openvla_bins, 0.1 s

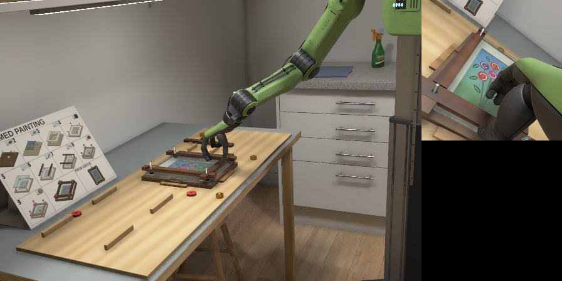R 19 59 1699, 6 95 30, -88 -9 46, 40, tips 15 20 125, 24 76 125, 7 74 125, -10 41 65. Base. Camera 648, -7 -95 -30

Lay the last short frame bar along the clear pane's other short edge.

128 122 127 129 129 128 103 128 128 128 128 128 128 128 128 128 128 128 128 128 128 128
